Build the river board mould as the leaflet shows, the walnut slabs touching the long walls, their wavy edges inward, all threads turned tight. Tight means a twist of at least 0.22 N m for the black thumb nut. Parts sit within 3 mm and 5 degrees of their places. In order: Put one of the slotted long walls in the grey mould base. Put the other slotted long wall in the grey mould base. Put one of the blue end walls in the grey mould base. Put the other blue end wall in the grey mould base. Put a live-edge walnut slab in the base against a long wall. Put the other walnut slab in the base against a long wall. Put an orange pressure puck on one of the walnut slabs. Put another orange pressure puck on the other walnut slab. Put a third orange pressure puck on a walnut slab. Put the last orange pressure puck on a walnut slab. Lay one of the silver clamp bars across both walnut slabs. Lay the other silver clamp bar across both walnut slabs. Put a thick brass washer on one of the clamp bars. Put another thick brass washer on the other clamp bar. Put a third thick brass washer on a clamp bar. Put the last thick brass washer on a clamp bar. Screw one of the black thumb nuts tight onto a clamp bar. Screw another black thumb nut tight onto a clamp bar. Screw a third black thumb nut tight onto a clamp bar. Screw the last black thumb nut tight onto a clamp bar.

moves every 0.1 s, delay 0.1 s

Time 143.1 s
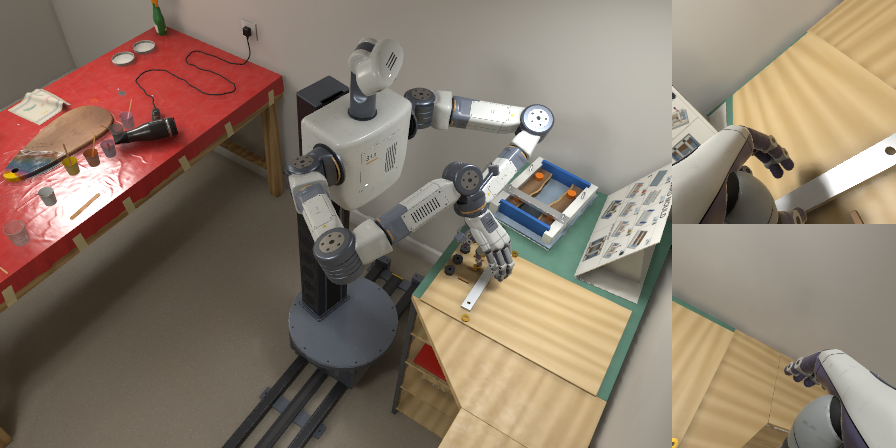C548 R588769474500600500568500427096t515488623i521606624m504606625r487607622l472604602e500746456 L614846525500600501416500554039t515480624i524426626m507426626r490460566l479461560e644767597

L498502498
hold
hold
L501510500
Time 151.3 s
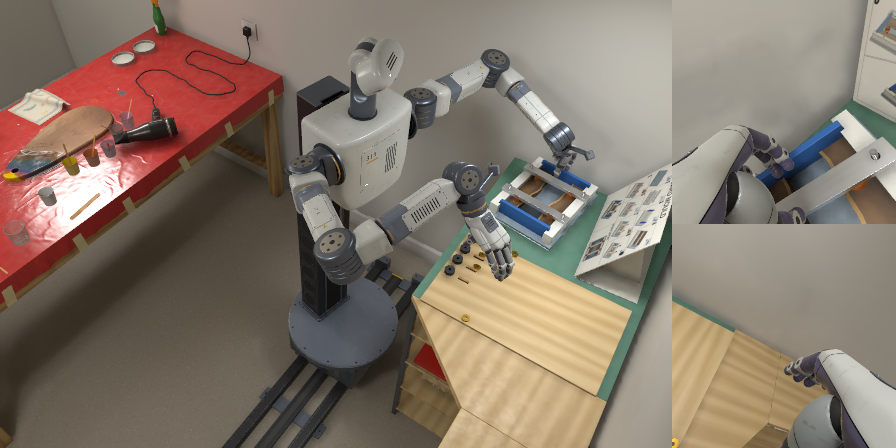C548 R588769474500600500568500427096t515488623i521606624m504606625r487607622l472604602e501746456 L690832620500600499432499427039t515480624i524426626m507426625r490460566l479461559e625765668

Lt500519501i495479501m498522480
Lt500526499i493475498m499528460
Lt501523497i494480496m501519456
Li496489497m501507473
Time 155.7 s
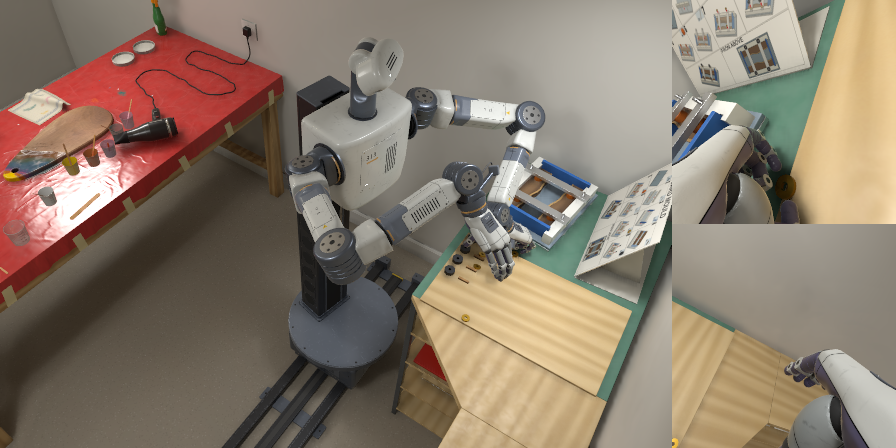C548 R588769474500600500568500427096t515488623i521606624m504606625r487607622l472604602e501746456 L643863552500600500401500483020t517477606i517428608m506457574r490460566l478461560e645778617

hold
Lt500495500i500505500
hold
Li501505500
L501501500i501505500
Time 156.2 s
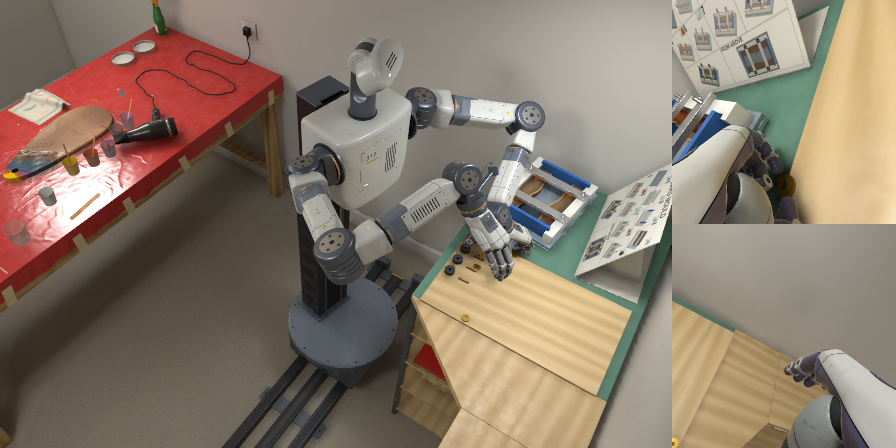C548 R588769474500600500568500427096t515488623i521606624m504606625r487607622l472604602e501746456 L643863552500600500401500483014t517473606i517432608m506457574r490460566l478461560e645778617

Li501505500
Lt500499501i500505500
Lt500497501i500505500
Lt501499501i500501500
Lt501499499i501502498r500500499l500499499
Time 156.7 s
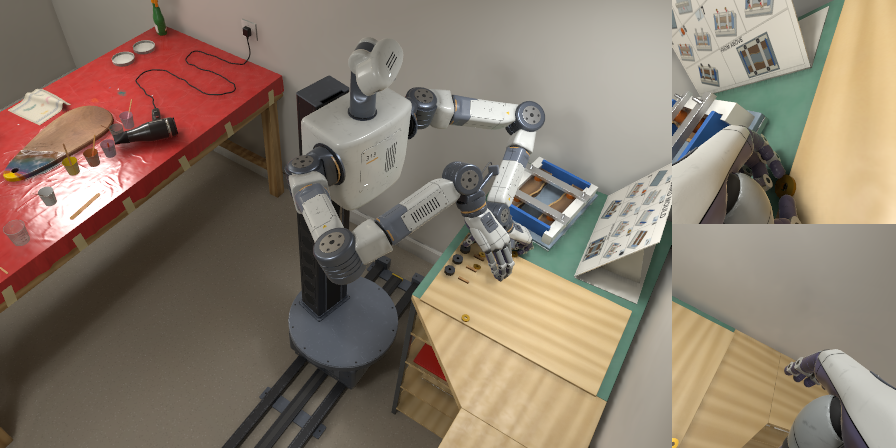C548 R588769474500600500568500427096t515488623i521606624m504606625r487607622l472604602e501746456 L643863552500600500401500483010t517472606i518438608m506457574r490460566l478461560e645778617

Lt501496498i501504497m500500497r500500497l501499498
Lt501495498i501506497l501499497
Lm500500497r500500497
L500499500i501507497m500500497r500500497l500500498
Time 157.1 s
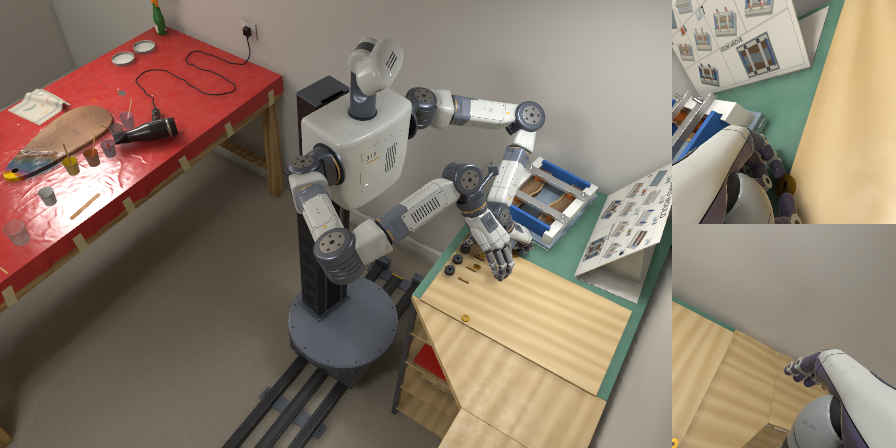C548 R588769474500600500568500427096t515488623i521606624m504606625r487607622l472604602e501746456 L643863552500600500401500483008t518471606i518437608m506457572r490460564l479460558e645778617

L500496500t500496498m500500497r500500497l500500498
L501491500m500500497r500500497l500500498e501493501
L500487500m500500497r500500497l501499498
L500484500
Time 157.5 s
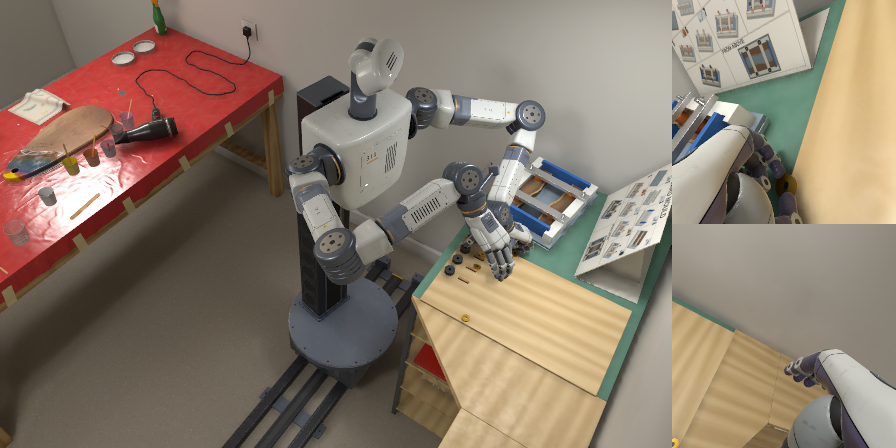C548 R589769474500600500568500427096t515488623i521606624m504606625r487607622l472604602e501746456 L643861552500600500401500483008t518470607i518437608m506457568r490460560l479460555e645777618

L500483500i501507497m500500497r500499498l500499498
L500486500
L500493499
Lm500499498r499499499l500499498
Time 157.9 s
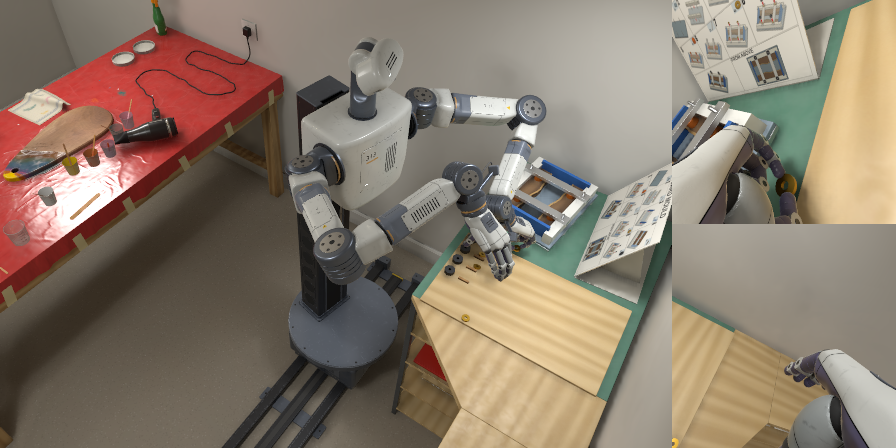C548 R588769474500600500568500427096t515488623i521606624m504606625r487607622l472604602e501746456 L643855553500600500401500483008t518470607i518437608m506457565r491459558l479459553e645774619

hold
L500500500
L501495501t499496497m500499500r500499499
L504486503
